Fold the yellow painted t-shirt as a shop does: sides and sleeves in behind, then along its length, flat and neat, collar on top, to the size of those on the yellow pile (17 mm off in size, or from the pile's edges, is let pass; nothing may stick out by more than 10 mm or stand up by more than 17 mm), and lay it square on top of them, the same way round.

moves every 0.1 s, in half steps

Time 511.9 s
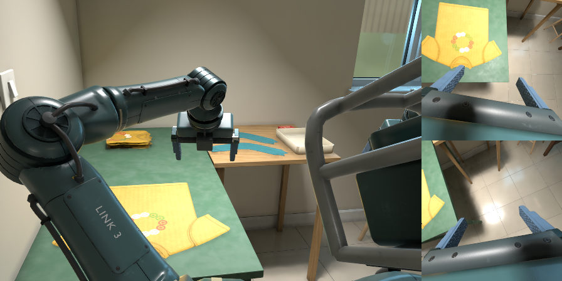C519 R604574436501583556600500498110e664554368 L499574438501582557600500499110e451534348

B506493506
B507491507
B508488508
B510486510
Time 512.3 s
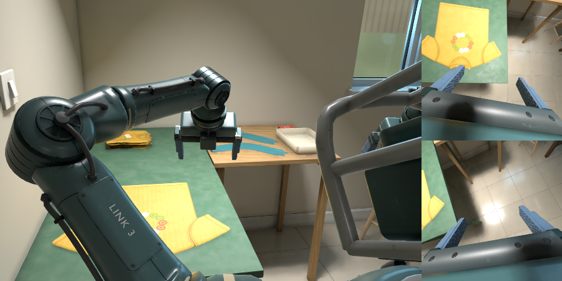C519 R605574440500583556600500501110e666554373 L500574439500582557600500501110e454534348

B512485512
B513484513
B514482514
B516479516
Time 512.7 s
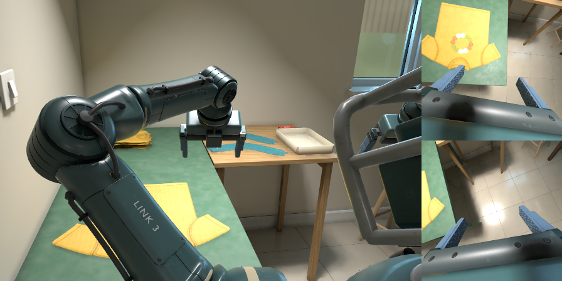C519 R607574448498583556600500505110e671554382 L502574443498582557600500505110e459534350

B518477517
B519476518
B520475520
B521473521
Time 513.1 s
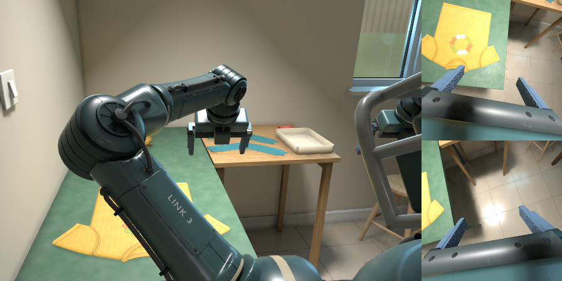C519 R610574459494583556599500510110e677554397 L505574448494582556599500511110e468534353

B522472522
B524470523
B525469524
B525468525
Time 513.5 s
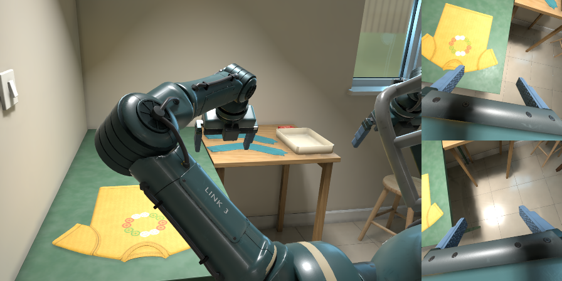C519 R612574473490583555598500517110e683554415 L509574454490582556598500518110e478534357

B526466526
B527465526
B528465527
B529464528
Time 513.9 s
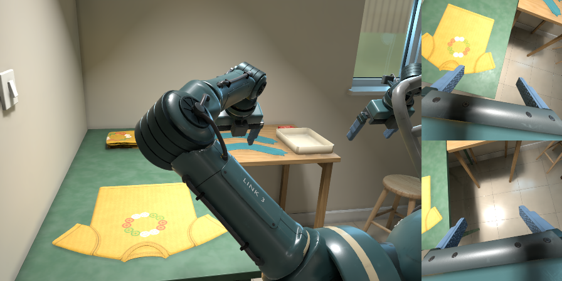C519 R614574489486583554597500525110e689554436 L512574462486582555597500526110e489534362

B530463529
B531462530
B531461530
B531461530
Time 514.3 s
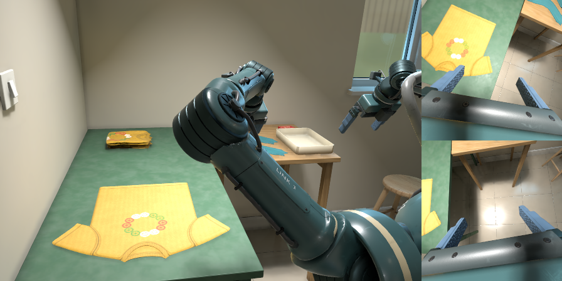C519 R614574507481583553594500534110e693554461 L515574471481582553594500534110e501534369

B531461530
B532461531
B532460531
B532460531
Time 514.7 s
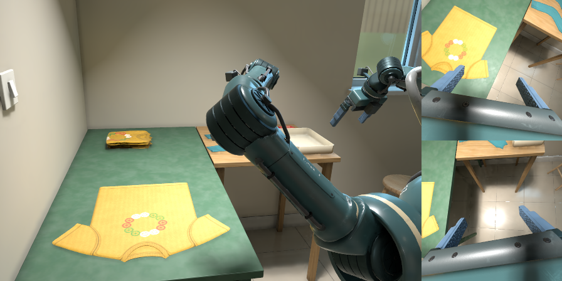C519 R612574525476583551590500543110e696554487 L517574480476582551590500543110e512534377

B532460531
B532460531
B532460531
B532461531
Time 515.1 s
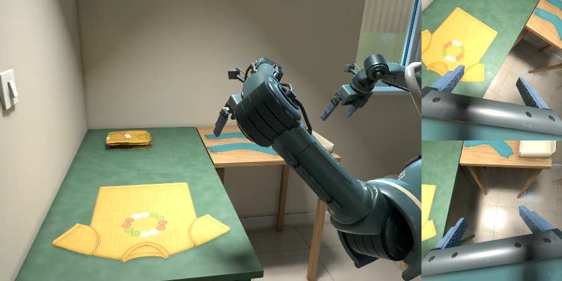C519 R609574543472583548586500551110e696554513 L518574489471582549586500551110e523534386

B532461531
B531461530
B530462529
B530463529
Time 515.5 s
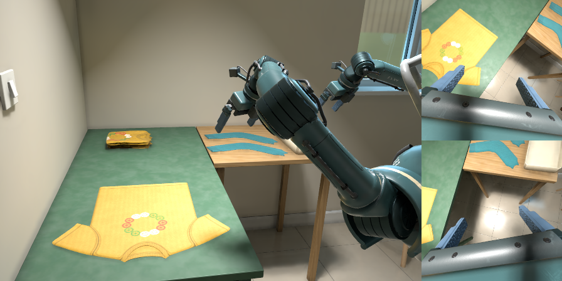C519 R604574560467583546581500558110e693554538 L519574498467582546581500559110e533534397

B529464529
B528464528
B527465527
B527466526
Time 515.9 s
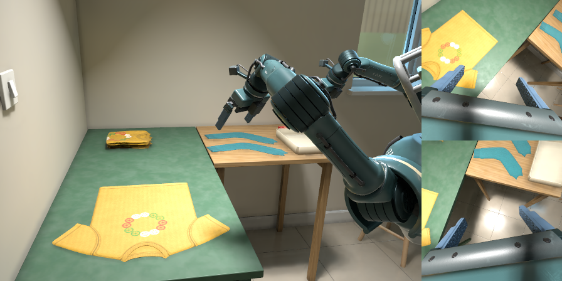C519 R598574575464583543576500565110e689554561 L518574507463582543576500565110e541534407

B526467525
B525469524
B524470523
B523471522
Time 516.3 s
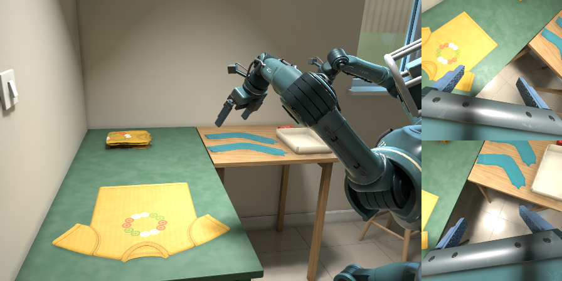C519 R592574588461583540571500570110e683554581 L517574514460582540571500571110e547534416

B522472521
B520474520
B519476519
B518478518
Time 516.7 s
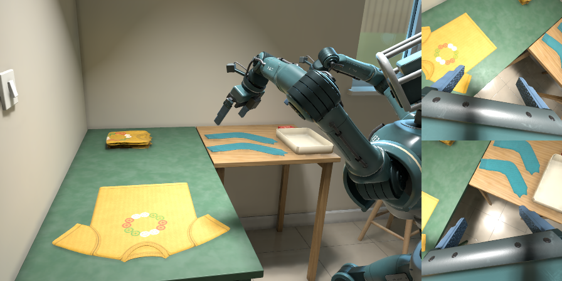C519 R586574599458583538567500574110e678554598 L516574520458582538567500575110e552534424

B516479516
B515481515
B513482513
B512484512
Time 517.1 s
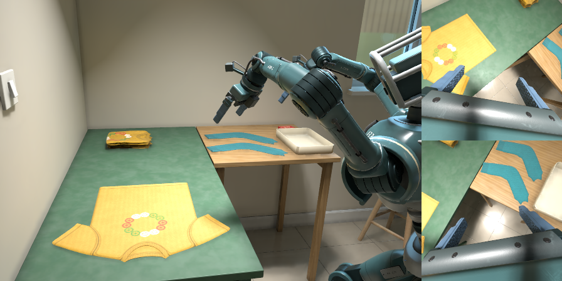C519 R581574606457583536563500577110e673554609 L515574524456582536563500577110e555534431

B511486511
B509489509
B507490507
B506492506
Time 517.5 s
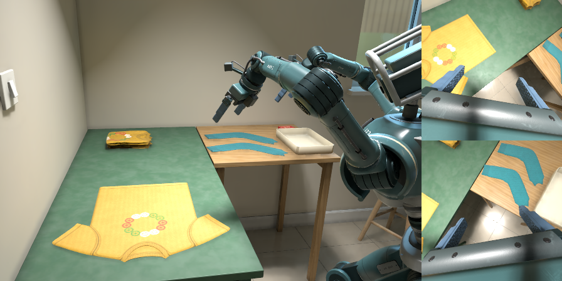C519 R579574610456583535561500579110e670554617 L515574527455582535561500579110e557534435

B505494505
B503497503
hold
hold
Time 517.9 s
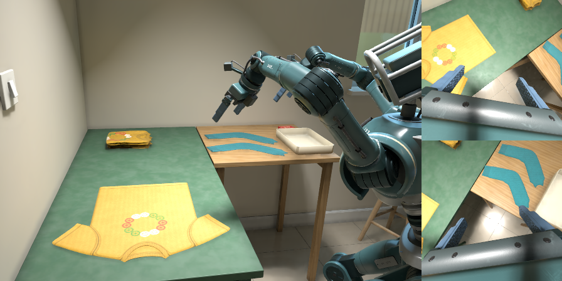C519 R578574611456583534561500579110e668554619 L514574527455582535561500580110e558534436

hold
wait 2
B504499504
B511497513
B521494525
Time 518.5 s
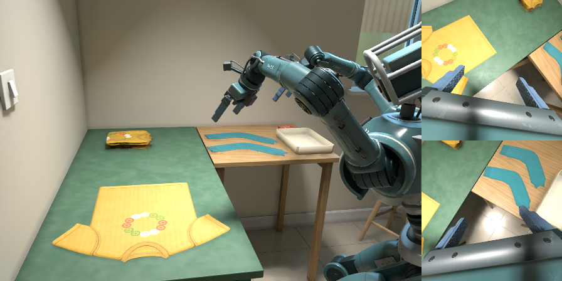C519 R575574611455583534560500580110e665554621 L513574527454582534559500580110e558534436

B530492535
B539490545
B546488554
B553487562
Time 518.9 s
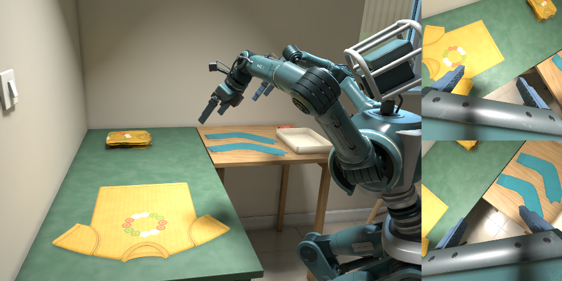C519 R550574613451583527549500587110e638554634 L500574521450582528548500588110e556534436

B558487568
B563486573
B566485577
B567485578
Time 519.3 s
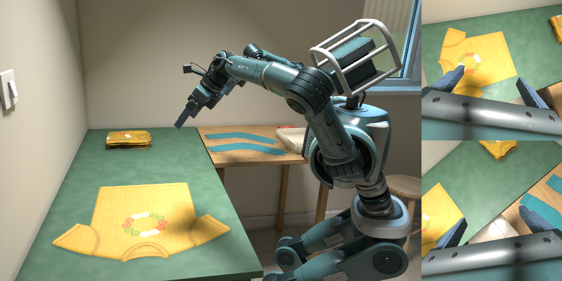C519 R509574608446583516529500596110e591554648 L479574508446582516528500596110e553534437

B567485578
B565486577
B563486574
B559486569
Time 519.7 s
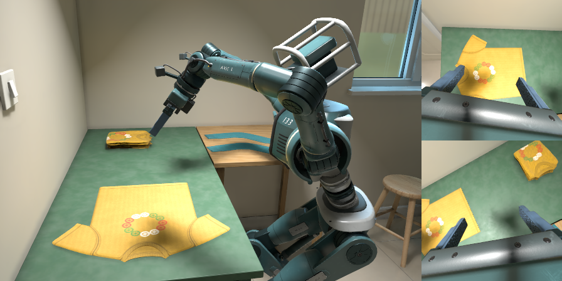C519 R467574593444583503506500600110e538554651 L462574489443582504506500600110e550534437

B553487562
B547489556
B540490547
B532492537
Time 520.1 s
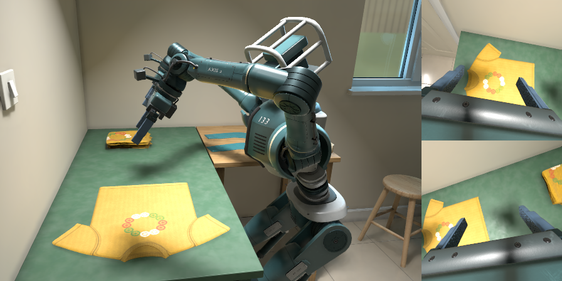C519 R439574576444583494489500599110e499554645 L452574472444582494488500599110e547534437

B522494526
B513496516
hold
hold
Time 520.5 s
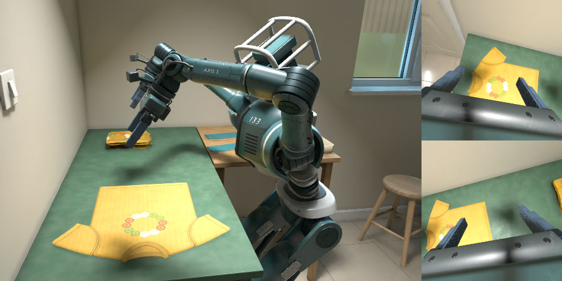C519 R431574570445583491483500599110e487554642 L449574467444582491483500599110e546534436

hold
hold
hold
R499504513501502498500
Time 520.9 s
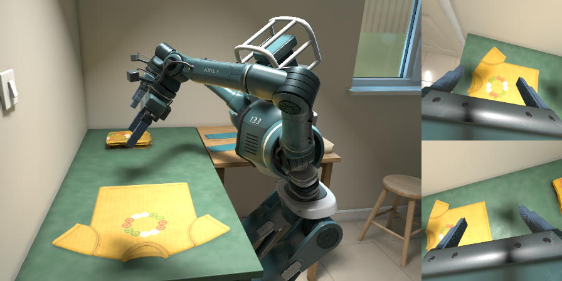C519 R432574570445583491483500599110e488554642 L450574467444582491483500599110e547534436

R498506527499504497500
R494510543500506496500
R494514555500508496500
R494518573500512494500
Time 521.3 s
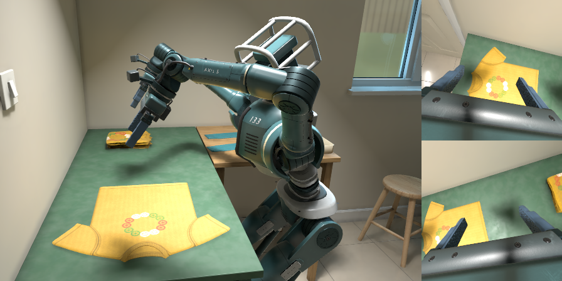C519 R431576579447584493488501599110e490556647 L449574467444582491483500599110e546534436

R493522585499514491500
R491524591499514491500
R491524591499514491500
R491522591499516491500e529522537
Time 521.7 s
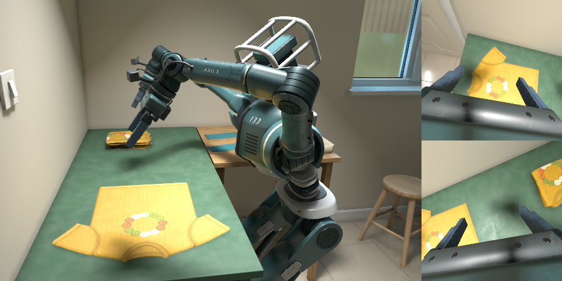C519 R429581598451587497498502600110e495563656 L449574467444582491483500599110e546534436

R491522591499516491500e530518533
R493520591501514492500
R492522593501514492500
R490524593499514491500
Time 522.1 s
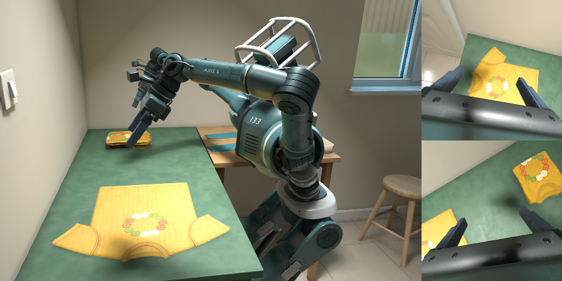C519 R427586618457590502509502600110e501567663 L450574467444582491483500599110e546534436

R491522591499516491500
R493522591501516492500
R493522591501514492500
R491522591499514491500
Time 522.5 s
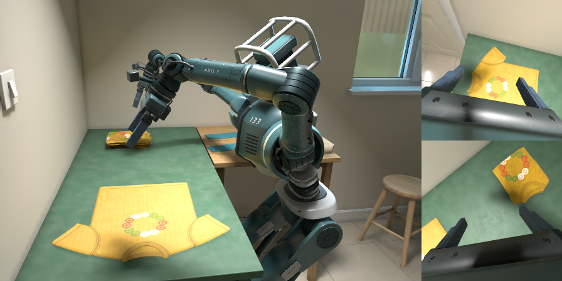C519 R425590637464593506520502598110e505571667 L450574467444582491483500599110e546534436

R491522591499516491500
R494522590501514492500e510502506
R492522587500514494500
R492516576500512494500
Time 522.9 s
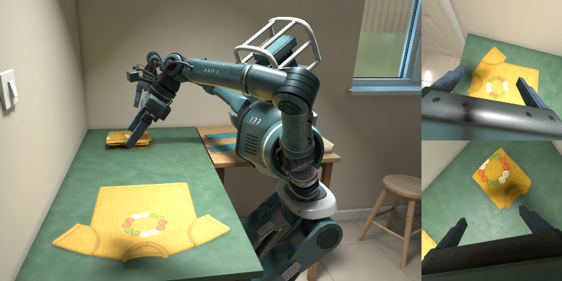C519 R423595657470595509531501595110e506573668 L450574467444582491483500599110e546535436

R495516562500510494500
R496510544500508496500
R499508532501506498500
R498504516
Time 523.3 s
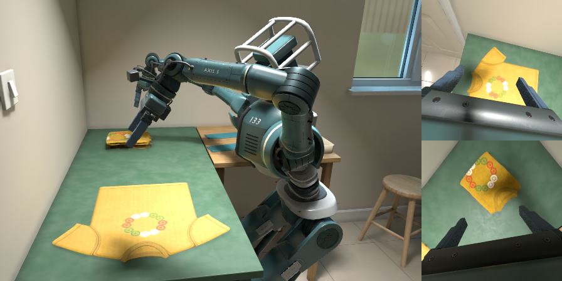C519 R422598667474596510536500593110e505573668 L449574467444582491483500599110e546535436

hold
hold
hold
R500496500 L500498500
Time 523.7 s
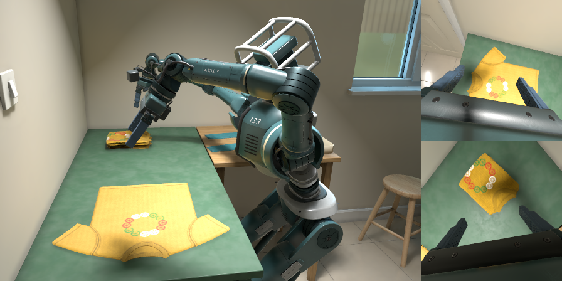C519 R421598668474596510537500593110e505573668 L449574467444582491483500599110e546535436

R500488500e500488500 L500488500e500486500
R500476500e500474500 L500476500e500474500
R500466500e500464500 L500464500e500464500
R500456500e498460499 L500456500e500460500
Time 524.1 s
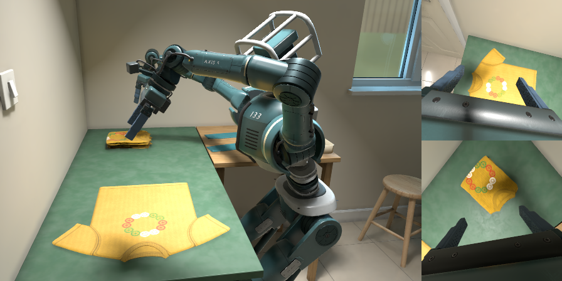C519 R421592668474596510537500593110e505568667 L449568467444582491483500599110e546530437

R500450500e497454497 L500450500e499456502
R500454500e498456499 L500456500e500458500
R500456500e498458499 L500456500e500458500
R500458500e500458500 L500456500e500458500
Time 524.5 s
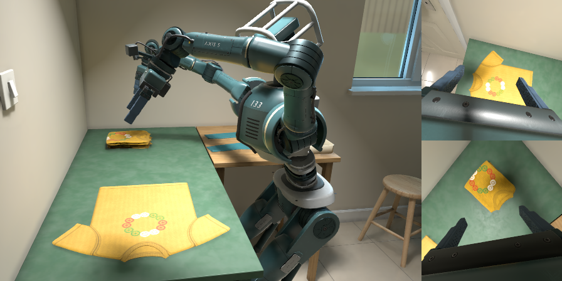C519 R421581668474596510537500593110e505559667 L449558467444582491483500599110e546520437

R500458500e500458500 L500458500e500458500
R500458500e500458500 L500458500e500458500
R500462500e500458500 L500462500e500458500
R500462500e500460500 L500462500e500458500
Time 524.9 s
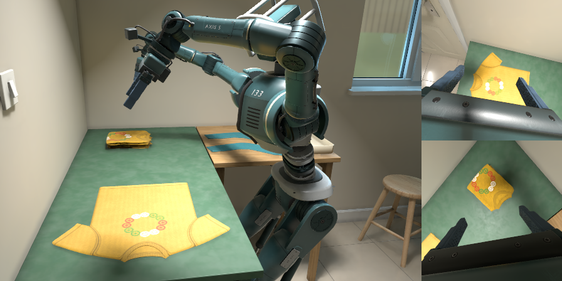C519 R421573668474596510537500593110e505550667 L450549467444582491483500599110e546511437

R500456500e500458500 L500458500e500458500
R500458500e500458500 L500458500e500458500
R500460500e500458500 L500458500e500458500
R500460500e500458500 L500458500e500458500
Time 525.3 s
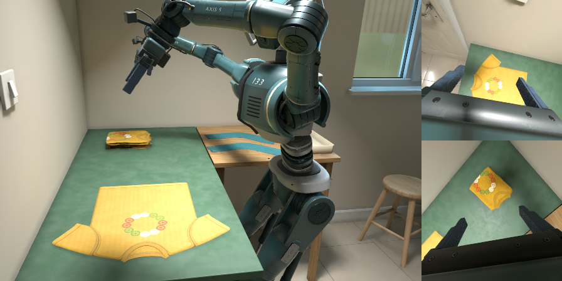C519 R421564668474596510537500593110e505541667 L450540467444582491483500599110e547502437

R500458500e500458500 L500458500e500458500
R500460500e500458500 L500460500e500458500
R500468500e501462503 L500470500e499462497
R500480500e503474503 L500482500e499472497
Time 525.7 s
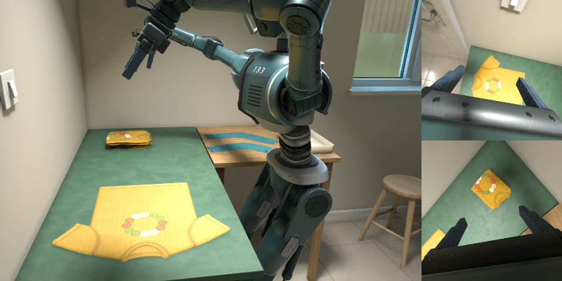C519 R421556668474596510537500593110e505532667 L450532467444582491483500599110e546493437

hold
L500498500
hold
hold
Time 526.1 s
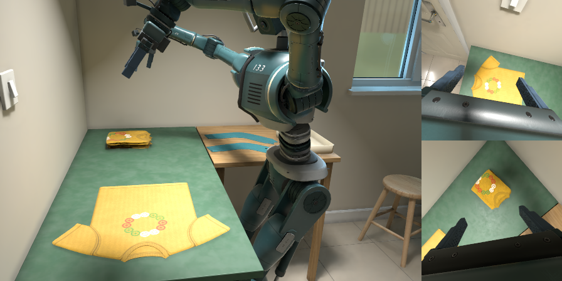C519 R421556668474596510537500593110e505531668 L450532467444582491483500599110e546492436

hold
hold
L501500496
L502500488503498499500
L505500476506496500500
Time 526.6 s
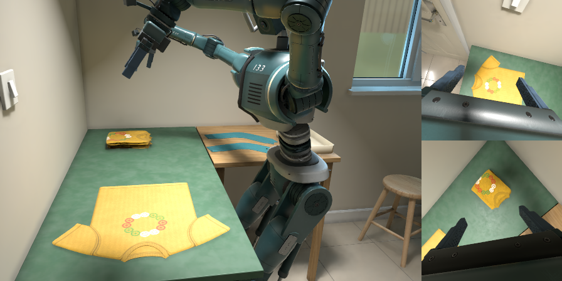C519 R421555668474596510537500593110e505531668 L450532465444583491482498598110e547492436

L509500465511494500500e520512482
L513500454513492499500e528516478
L517502444515492499500e530522473
L520508437520490499500e536530467
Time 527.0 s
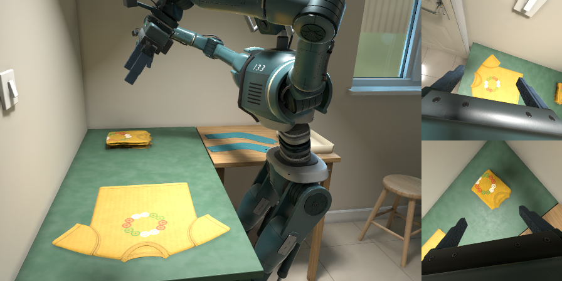C519 R421555668474596510537500593110e505531668 L453532455445583497477488596110e552496431

L524512432524490499500e539536466
L529518430526490499500e542546463
L531526430530490501500e543554461
L532534433534492500500e543564461
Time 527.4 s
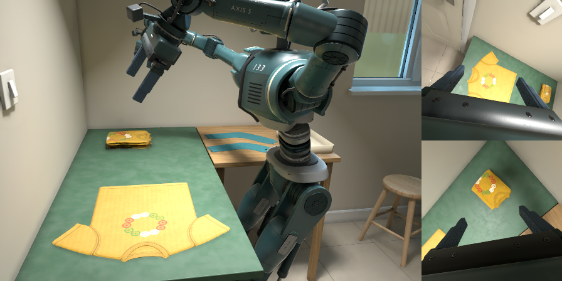C519 R421555668474596510537500593110e505530668 L459537440445583511470468590110e561506423

L531542437538494502500e542572463
L530550443542496503500e539580466
L527560452542498503500e535588470
L522570459541502505500e525596475
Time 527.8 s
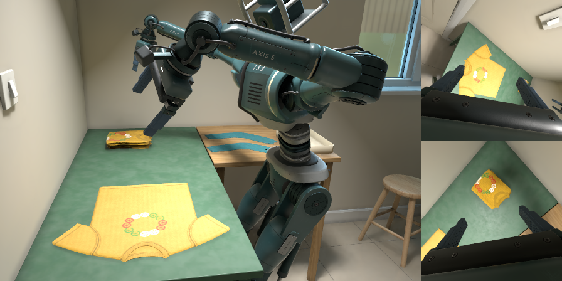C519 R421555668474596510537500593110e505530668 L466549428442574534469441575110e570524415

L515580465538504508500e522604481
L510594469529508509500e509608486
Re500498500 L502616473515514510500e496612494
L495638481501520509500e480610501
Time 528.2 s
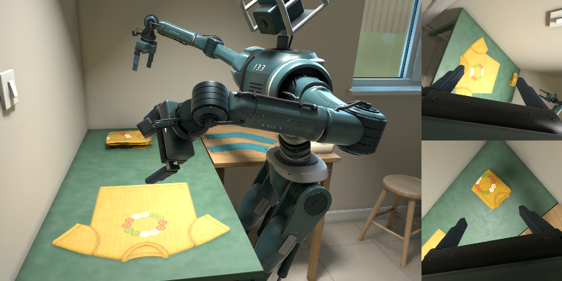C519 R421555668474596510537500593110e506530668 L468572422441562552480427565110e572547412

R500500500 L482648495488528508500e465602508
L477654509476534506500e452590514
L473652526468542505500e442580518
L470642540464548505500e434566522
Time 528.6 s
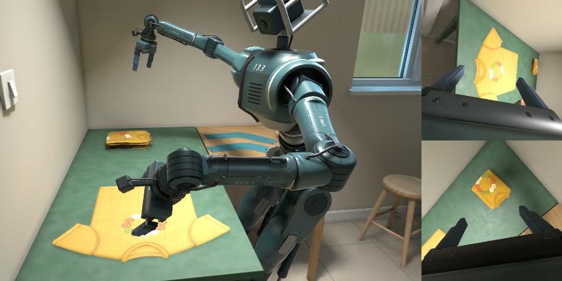C519 R421555668474596510537500593110e506530668 L462604426454569555504439579110e562568415

L465628553462554505500e424554526
L464612561462560505500e416542530
L462596565460564504500e412530533
L463580563460564504500e414520534
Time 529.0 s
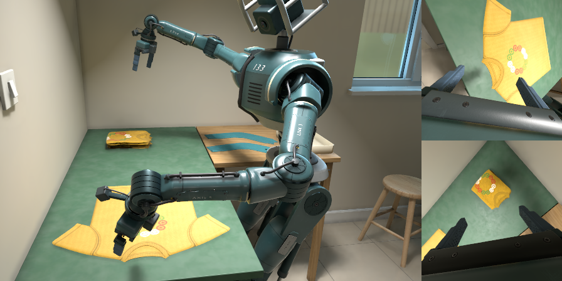C519 R421555668474596510537500593110e506530668 L455627439476583550544463582110e544578421

L463564559460564504500e418508535
L464548550462564505500e420498536
L463532541462562505500e426494538
L464520531463558503500e434488537
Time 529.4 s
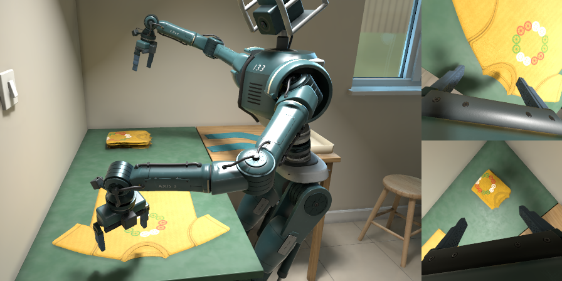C519 R421555668474596510537500593110e506530668 L447637449493595532579486559110e527578429

L467510524465552502500e440484535
L468502516469546503500e447482531
L470498510471540502500e457482529
L474494507474534501500e463482524
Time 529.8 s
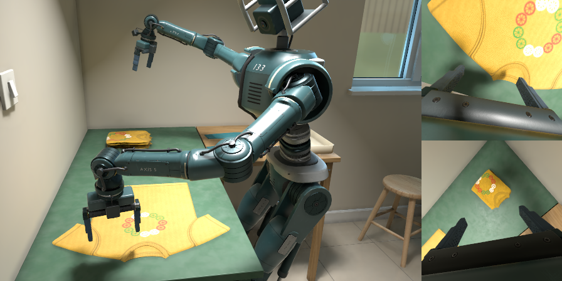C519 R421555668474596510537500593110e506530668 L440637452499599510595497531110e515574436

L479492505478526500500
L483490500485520501500
L489492500491512501500
L496496500496506500500
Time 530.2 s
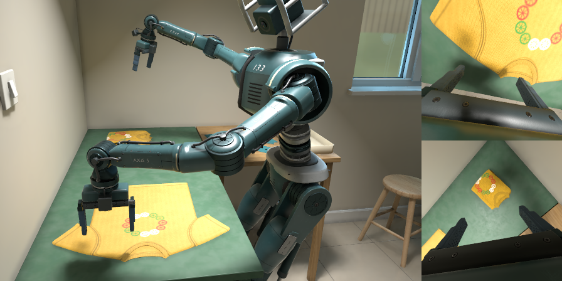C519 R421555668474596510537500593110e506530668 L437635452500600500598500519110e510572440

hold
hold
hold
R499506491498502499460 L500502500500500500460
R501514481498506499460 L500502500500500500460
